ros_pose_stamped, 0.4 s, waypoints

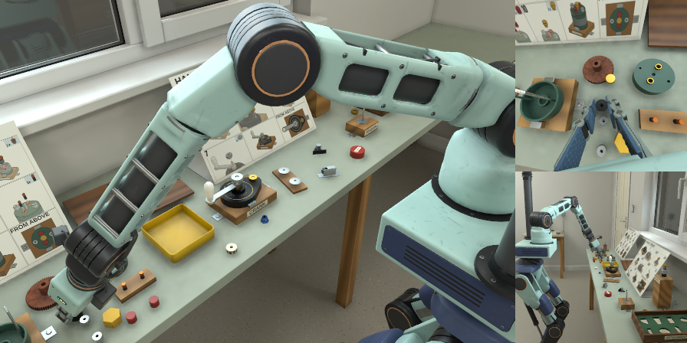R 450 573 767, 50 19 -85, 38 -93 1, 24. Camera -155 601 1418, 64 -50 -58, -64 -77 -3
pose: {position: {x: 0.4498, y: 0.5729, z: 0.7674}, orientation: {x: -0.943, y: -0.186, z: -0.273, w: 0.049}}
gripper: {position: 0.0241}

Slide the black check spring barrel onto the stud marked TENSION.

pose: {position: {x: 0.4552, y: 0.5565, z: 0.8032}, orientation: {x: -0.946, y: -0.165, z: -0.274, w: 0.043}}
gripper: {position: 0.0201}
